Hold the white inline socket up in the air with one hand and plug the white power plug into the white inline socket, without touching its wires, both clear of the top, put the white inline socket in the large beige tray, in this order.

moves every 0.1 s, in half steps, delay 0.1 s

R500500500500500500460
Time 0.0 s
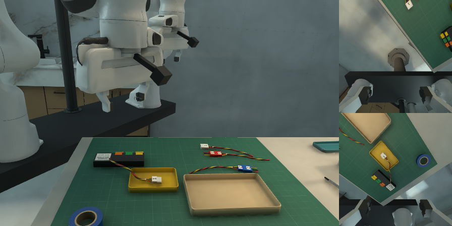C521 R480541364500600500442500419080e382446418 L502531458500600500442500419080e472445569

R506506501500494500460
R518514504500484500460
R533532509500474500500
R550550512500468500500
R558568514500464500468
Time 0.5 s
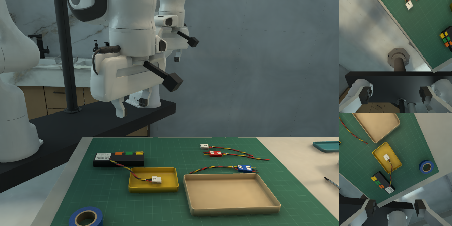C521 R485546365500600500454500411052e386447416 L502531458500600500442500419080e472445569

R556578513500464500500
R545584512499464497500
R535590510499462497500
R526592506499462497500
R518592504501464498500
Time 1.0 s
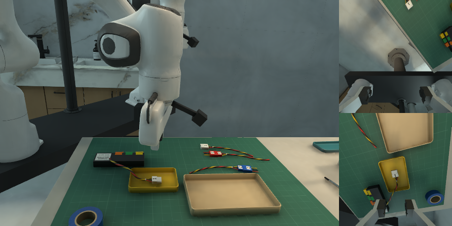C521 R498569368499600500489500401031e403454407 L502531458500600500442500419080e472445569

R508574502501474498500
R504550502499486497500
R500524500
R500510500498498499500
hold
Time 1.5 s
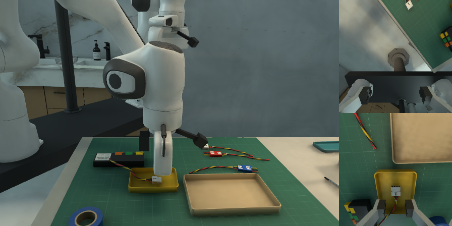C521 R499583369500600500506500400031e413460402 L502531458500600500442500419080e472445569

hold
R500500500
R500508500
R502518501
R502528501500498500500
R503530499
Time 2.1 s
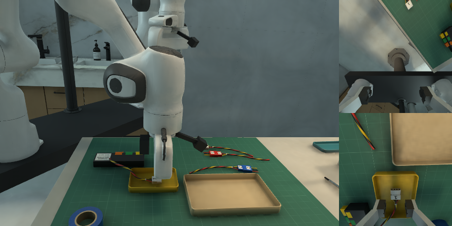C521 R500586369500600500507500400031e414461401 L502531458500600500442500419080e472445569

R502530501500498500500
R502524501
R499518502
R500510500
R500504500
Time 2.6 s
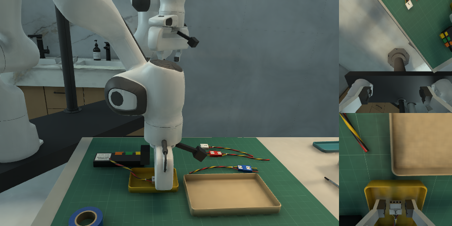C521 R500593369500600500508500400031e418464399 L502531458500600500442500419080e472445569

hold
hold
R500500500500500500469
hold
hold
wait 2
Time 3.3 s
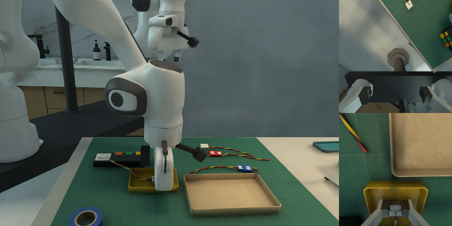C521 R500593369500600500508500400020e418465399 L502531458500600500442500419080e472445569

hold
R500498500 L501500498496500503460
R500492500 L502502492490500507460
R500478500503500499500 L503504484486500511460
R499466502 L507506477480500515462
R501458503510506493500 L509510471477500516500
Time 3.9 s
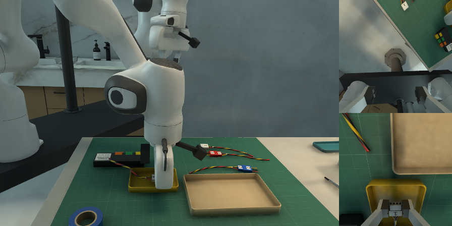C521 R500591369500600500508500400020e417464399 L503531456495600494442492419055e473445569

R505456504519510487500 L510510469477500516500
R505454503526514483500 L510510465476500518500
R505454509530516483500 L512508466476500518500
R506454511532514484500 L513508468476498518500
R507456510532514484500 L511508468475498515500
